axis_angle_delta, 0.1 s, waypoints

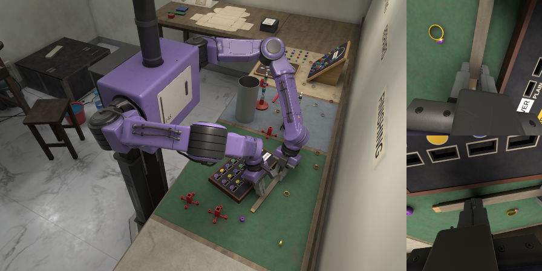R 471 19 35, 34 -8 -94, 22 98 -1, 5. L 513 139 17, -5 -25 -97, -98 21 0, 19. Base. Camera 563 -606 930, -34 62 -70, 88 47 -1

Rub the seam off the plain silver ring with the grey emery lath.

right position: 1.2 3.5 -0.1; rotation: 0.95 0.10 0.31 0.5; gripper: 0.0
left position: 0.0 -0.1 0.0; rotation: -0.93 -0.17 0.32 0.7; gripper: 0.0
base: 0.0 0.0 0.0
